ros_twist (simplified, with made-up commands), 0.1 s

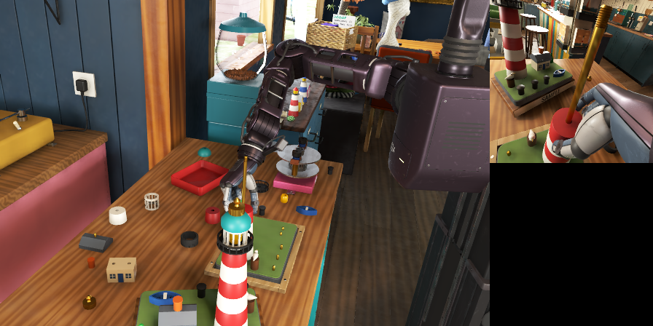R 436 12 133, -23 40 -89, 86 50 0, 28, tips 13 12 105, 12 67 105, 6 37 53, -8 35 47, -18 35 43. Base. Camera 440 832 652, 0 -90 -44, -100 -2 5

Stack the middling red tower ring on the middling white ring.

twist: {linear: {x: 0.013, y: -0.013, z: 0.037}, angular: {x: 0.00, y: 0.00, z: 0.00}}
gripper: {position: 0.035}
thumb: {thumb_x: -0.005, thumb_y: -0.027, thumb_z: 0.000}
index: {index_x: 0.000, index_y: 0.024, index_z: 0.000}
middle: {middle_x: 0.000, middle_y: -0.005, middle_z: 0.020}
ring: {ring_x: 0.001, ring_y: -0.005, ring_z: 0.016}
little: {little_x: 0.000, little_y: 0.000, little_z: 0.000}
cmd_vel: {linear: {x: 0.000, y: 0.000}, angular: {z: 0.00}}
